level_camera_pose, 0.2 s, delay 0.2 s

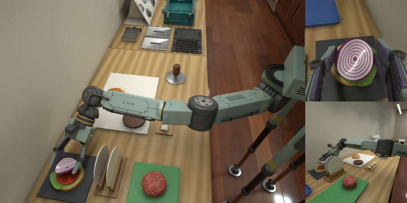R -297 644 290, -39 55 -74, -92 -13 38, 65. Base. Camera 729, -1 75 66, 100 1 0
R426661322461555426408487538065 B500500500

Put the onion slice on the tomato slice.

R425665319461555426408486538065
